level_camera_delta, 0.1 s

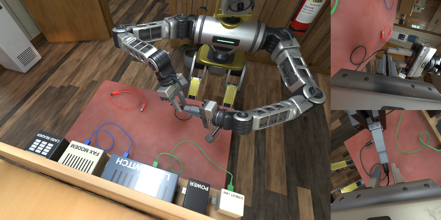R 43 576 422, 37 89 -26, -56 0 -83, 30. L 68 577 403, -78 34 53, -28 -94 19, 4. Base. Camera 702, -3 82 57, 100 4 0

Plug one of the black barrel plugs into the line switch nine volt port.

R500500500499500499500 L500500500500500500496
